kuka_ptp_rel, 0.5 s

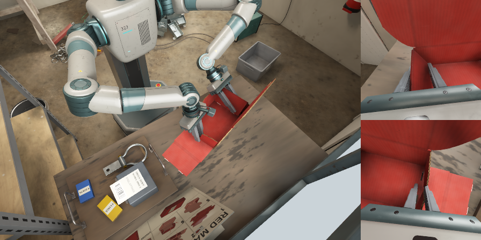R joints 103 24 -107 93 -92 69 -124, 699 -84 18, 28 7 -96, 24 -97 0, 21. L joints 108 29 -122 120 36 -78 119, 702 153 40, 81 12 -58, 18 -98 5, 46. Torso joints 527. Base. Camera 940 -400 811, -39 33 -86, 64 77 0

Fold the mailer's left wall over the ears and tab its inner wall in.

R: GRIP(20.4)
L: PTP_REL {A1 -0.02, A2 0.01, A3 0.03, A4 0.03, A5 -0.01, A6 -0.05, A7 0.00}
L: GRIP(37.4)
